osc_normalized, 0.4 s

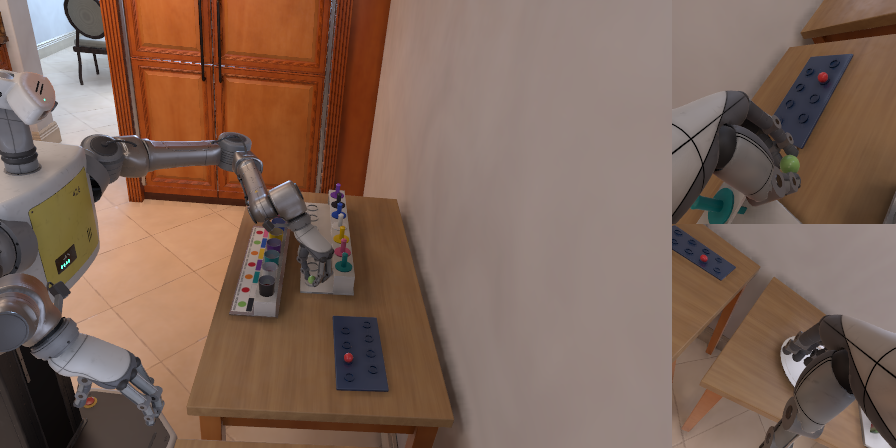R 406 -388 226, 0 0 -100, 100 0 0, 104, tips 9 -10 133, 25 112 135, 7 113 135, -11 113 131. L 680 147 104, 1 0 -100, -89 46 -1, 14, tips 16 -33 134, 27 -64 136, 6 -61 134, -11 -46 60. Base. Camera 728 -884 908, 0 86 -52, 99 6 10

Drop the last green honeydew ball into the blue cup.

[0.000, 0.000, 0.000, 0.000, 0.000, 0.000, -1.00, 0.000, 0.000, 0.000, 0.000, 0.000, 0.000, 0.000, 0.000, 0.000, 0.000, 0.000, 0.000, -0.257, 0.511, 0.071, 0.000, 0.000, 0.000, 1.00, 0.000, 0.000, 0.000, 0.000, 0.000, 0.000, -0.003, 0.001, 0.006, 0.000, 0.000, 0.000, 0.000, 0.000, 0.000]
